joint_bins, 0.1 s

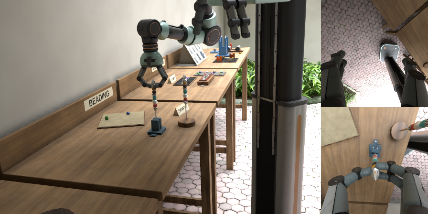R joints -26 21 133 19 -104 -129, 271 -284 187, 0 0 -100, -80 59 0, 6, tips 0 -13 129, 12 10 129, -12 11 130. L joints -18 137 122 123 -51 118, 411 361 449, 0 0 -100, 0 -100 0, 126, tips 0 75 145, 12 -74 147, -12 -74 147. Torso joints 927. Base. Camera 819 946 501, -41 -87 -28, -90 44 -7

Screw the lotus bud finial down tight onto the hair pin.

128 129 128 129 128 173 0 128 128 128 128 128 128 128 128 128 128 128 128 128 128 128 255 128 128 128 128 128 128 128 128 128 128 128 128 128
